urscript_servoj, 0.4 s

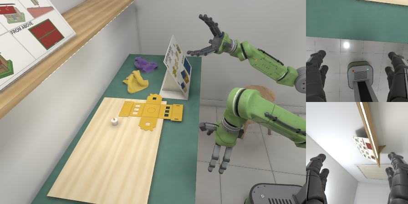R joints 12 -14 48 85 93 -31 130, 662 -208 498, 88 27 40, 29 36 -89, 126, tips 18 -74 147, 18 74 147, -18 74 147, -18 -74 147. L joints -3 12 45 61 134 139 -141, 604 141 207, 16 -13 -98, -7 -99 12, 126, tips 18 74 147, 18 -74 147, -18 -74 147, -18 74 147. Torso joints 830. Base. Camera 751 629 816, 11 -78 -62, -99 -9 -5
servoj([0.2132, -0.2460, 0.8400, 1.4810, 1.6278, -0.5421, 2.2756]) # right
rq_move(0) # right
set_thumb([0.018, -0.074, 0.147]) # right
set_index([0.018, 0.074, 0.147]) # right
set_middle([-0.018, 0.074, 0.147]) # right
set_ring([-0.018, -0.074, 0.147]) # right
servoj([-0.0495, 0.2085, 0.7917, 1.0667, 2.3398, 2.4258, -2.4576]) # left
rq_move(0) # left
set_thumb([0.018, 0.074, 0.147]) # left
set_index([0.018, -0.074, 0.147]) # left
set_middle([-0.018, -0.074, 0.147]) # left
set_ring([-0.018, 0.074, 0.147]) # left
set_torso([0.830])
set_base([0.000, 0.000, 0.0000])

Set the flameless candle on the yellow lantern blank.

servoj([0.2431, -0.1578, 0.8324, 1.4809, 1.3898, -1.0677, 2.0357]) # right
servoj([-0.0494, 0.2037, 0.8133, 1.0525, 2.3366, 2.4307, -2.4608]) # left
set_torso([0.826])
